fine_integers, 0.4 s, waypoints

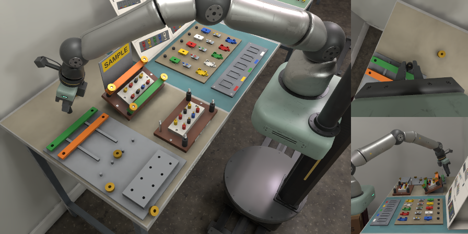R 630 508 74, 31 18 -93, 49 -87 0, 17. Base. Camera 18 841 755, 34 -54 -77, -84 -55 2
63048,50790,7399,-29011,-7603,-5326,1726,0,0,0

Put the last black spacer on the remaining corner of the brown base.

50447,45575,10944,-29048,-7612,-5242,1328,4,18,0
